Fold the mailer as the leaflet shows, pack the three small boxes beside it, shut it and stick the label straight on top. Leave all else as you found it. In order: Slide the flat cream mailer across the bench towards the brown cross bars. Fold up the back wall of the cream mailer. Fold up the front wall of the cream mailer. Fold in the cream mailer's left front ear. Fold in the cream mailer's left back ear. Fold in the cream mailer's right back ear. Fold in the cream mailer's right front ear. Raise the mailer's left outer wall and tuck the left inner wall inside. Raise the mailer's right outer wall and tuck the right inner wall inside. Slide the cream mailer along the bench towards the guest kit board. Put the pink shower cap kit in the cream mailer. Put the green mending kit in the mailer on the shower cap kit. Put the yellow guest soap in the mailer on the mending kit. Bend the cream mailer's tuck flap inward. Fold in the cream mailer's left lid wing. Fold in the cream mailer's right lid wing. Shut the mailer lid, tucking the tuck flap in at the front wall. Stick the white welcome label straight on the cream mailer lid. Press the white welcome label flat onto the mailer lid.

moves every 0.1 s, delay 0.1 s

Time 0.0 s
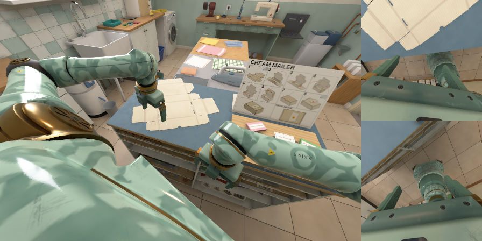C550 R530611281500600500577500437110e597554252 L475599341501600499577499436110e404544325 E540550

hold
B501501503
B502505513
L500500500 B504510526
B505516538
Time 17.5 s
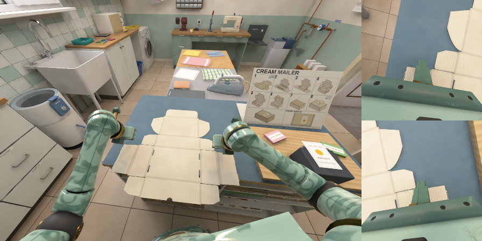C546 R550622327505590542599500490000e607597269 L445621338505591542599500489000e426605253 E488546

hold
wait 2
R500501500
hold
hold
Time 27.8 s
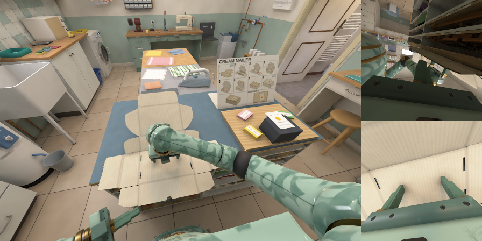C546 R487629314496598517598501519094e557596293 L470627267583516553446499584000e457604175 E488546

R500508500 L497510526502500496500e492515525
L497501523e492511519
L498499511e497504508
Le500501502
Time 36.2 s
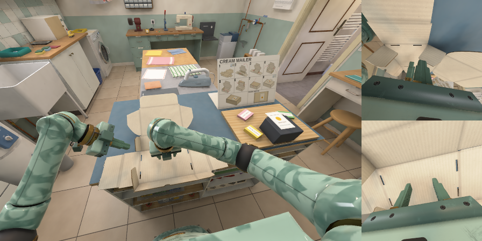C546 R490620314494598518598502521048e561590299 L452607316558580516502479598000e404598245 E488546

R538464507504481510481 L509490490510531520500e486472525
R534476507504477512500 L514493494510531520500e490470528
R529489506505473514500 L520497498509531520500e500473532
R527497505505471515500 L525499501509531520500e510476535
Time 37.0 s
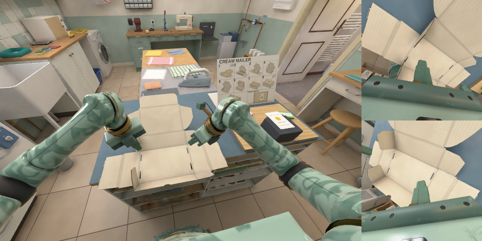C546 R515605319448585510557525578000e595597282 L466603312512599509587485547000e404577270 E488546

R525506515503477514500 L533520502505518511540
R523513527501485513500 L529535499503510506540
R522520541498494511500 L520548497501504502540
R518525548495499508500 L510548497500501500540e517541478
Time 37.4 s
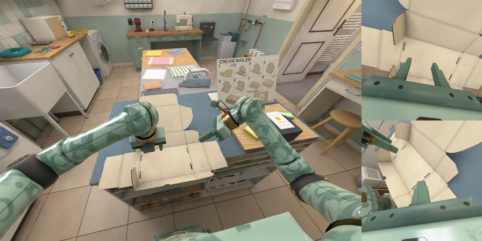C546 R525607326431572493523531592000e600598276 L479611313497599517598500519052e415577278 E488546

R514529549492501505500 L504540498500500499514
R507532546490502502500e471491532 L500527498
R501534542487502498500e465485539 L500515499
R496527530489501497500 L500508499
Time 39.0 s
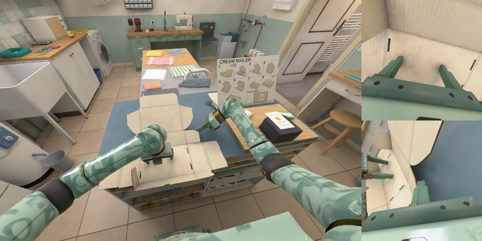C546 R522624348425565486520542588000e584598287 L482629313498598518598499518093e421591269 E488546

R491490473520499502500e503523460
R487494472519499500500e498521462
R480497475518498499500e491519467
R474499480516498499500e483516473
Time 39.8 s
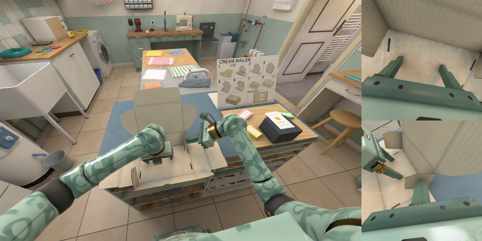C546 R509618332425564515520500598000e579612265 L482629313498598518598499518093e421591269 E488546

R480514509
R484515509
R491511505
R499502502500499500500
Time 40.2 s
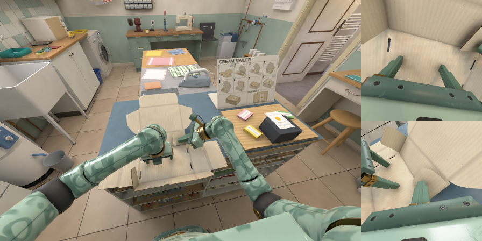C546 R501623335425564516520500598000e572613266 L482629313498598518598499518093e421591269 E488546

R511487498500494500500e510496508
R525474496500490500500e524490517
R538469494500487500500e539485518
R547474489499487500500e546483511
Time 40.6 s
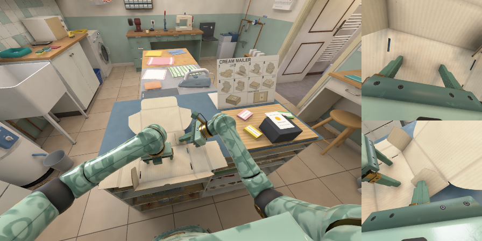C546 R505619334424564510513500599000e576611269 L482629313498598518598499518093e421591269 E488546

R548485475e546490488
R544497460e543497463
R541504450500501500500e539500445
R540507448500502500500e533498436
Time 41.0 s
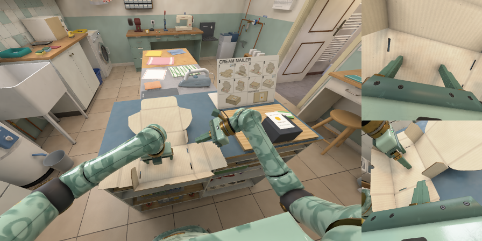C546 R523612324423564502502500600000e594607264 L482629313498598518598499518093e421591269 E488546

R536512448499502500500e523497432
R530518451499502500500e512495432
R520526455e498497435
R509531460e486499443
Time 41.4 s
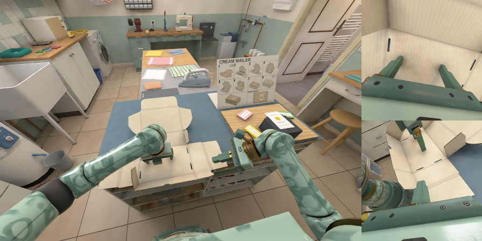C546 R538617304423564505507500600000e603606237 L482629313498598518598499518093e421591269 E488546

R489524472e478504463
R473512483e476508483
R477504493
hold
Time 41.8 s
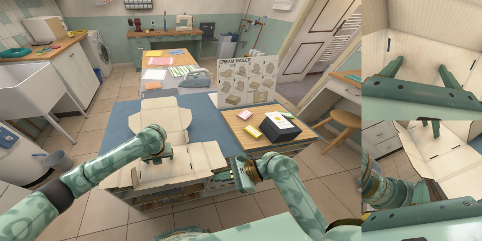C546 R535626291423564505507500600000e595607221 L482629313498598518598499518093e421591269 E488546

hold
hold
hold
hold
hold
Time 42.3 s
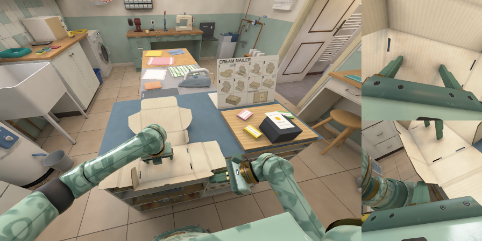C546 R533626290423564505507500600000e594608220 L482629313498598518598499518093e421591269 E488546

R500501501
hold
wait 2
R493499511
R487498520
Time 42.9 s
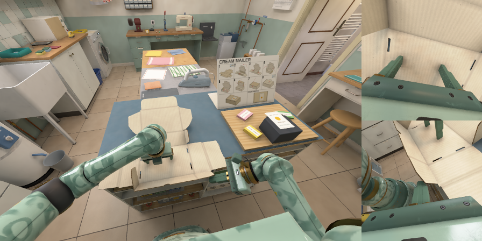C546 R533627290423564505507500600000e594608220 L482629313498598518598499518093e421591269 E488546

R486493525500498500500
R485491524500495500500e501506540
R483490523500490500500e502503548
R483490520500487499500e503499551 L500510499499499501500
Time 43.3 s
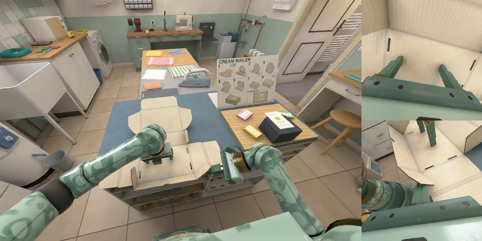C546 R528624299423564502503500600000e594610233 L482629313498598518598499518093e421591269 E488546

R481490515500489499500e498499542
R478491509500492500500
R475494500500489501500
R474497493500484500500
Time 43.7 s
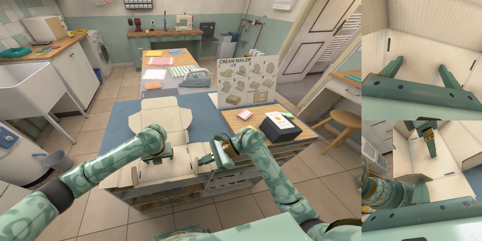C546 R520620305424564490488500599000e594610251 L482629313497598518598499518093e421591269 E488546

R476501487500484500500
R480503484500488500500e488503507
R484506482500494501500
R488508483
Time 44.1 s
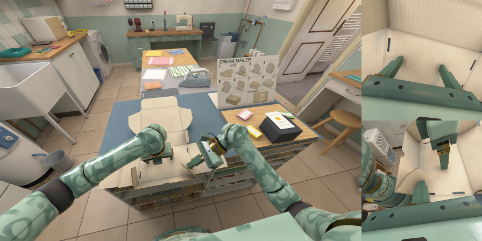C546 R511620300428565475467500595000e590610259 L482629313498598518598499518093e421591269 E488546

R493507490500499500500
R499501498500500500500
R510491511500502500500
R521481521500505500500
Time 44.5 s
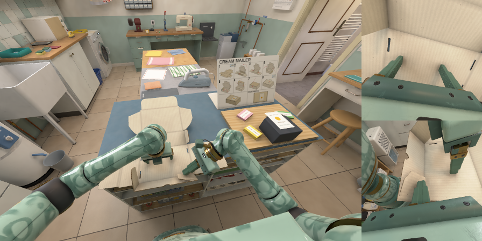C546 R507622296428564474465500594000e587612256 L482629313498598518598499518093e421591269 E488546

R532475526500510499500e525488511
R534474525499513497540e527486508
R521476524499509489540e521479531
R503477527499504481540
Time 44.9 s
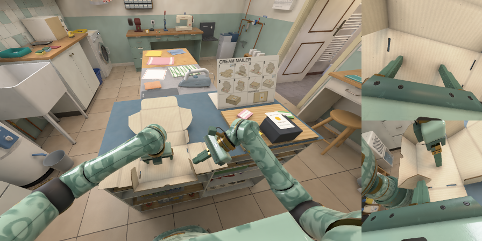C546 R519613305427566483478501597009e597607260 L482629313498598518598499518093e421591269 E488546

R491477529498500475540
R489477530497499473540
R490482532497498473532
R490488537497498474500
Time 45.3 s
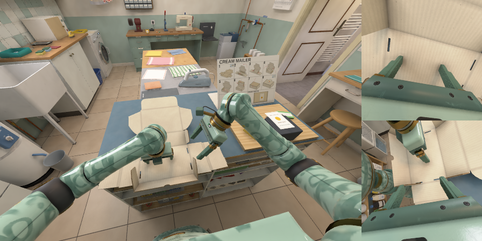C546 R517604315451585482481510598089e597590289 L482629313497598518598499518093e421591269 E488546

R491497543497497475500e457456547
R492503544496497477500
R495504529498498486500
R498501512500499495500
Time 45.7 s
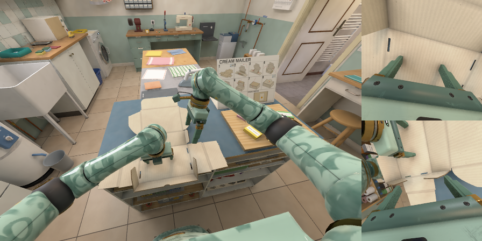C546 R514602332486596475483522596110e581571310 L482629313497598518598499518093e421591269 E488546

hold
hold
hold
hold
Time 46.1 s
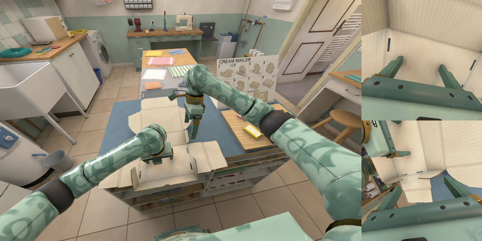C546 R513602335491596475483523596110e578568312 L482629313498598518598499518093e421591269 E488546

R499513500
R498524498
R500522491
R502511484
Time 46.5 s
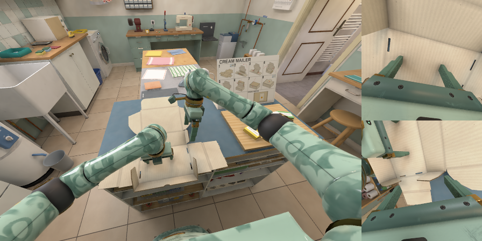C546 R513607334490596475483523596110e577572310 L482629313498598518598499518093e421591269 E488546

R504502478e512507493
R504498474
R505501471
R505506470
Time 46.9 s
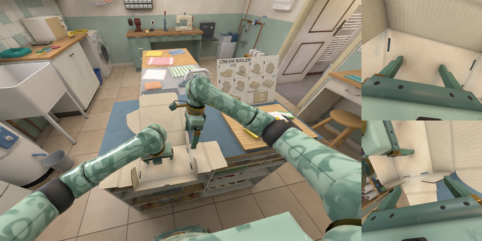C546 R514608326490597477483521596110e582575308 L482629313498598518598499518093e421591269 E488546

R505511472498500499500
R505516475499500499500
R504518481500500500500e507517488
R504519486501500500491e505518487
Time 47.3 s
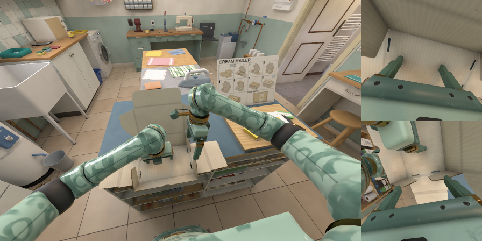C546 R515608316489597481483517597109e588576306 L482629314497598518598499518093e421592270 E488546

R502518495501500499500
R500514501501500499481
R500515506502500499500
R499515508503500500482
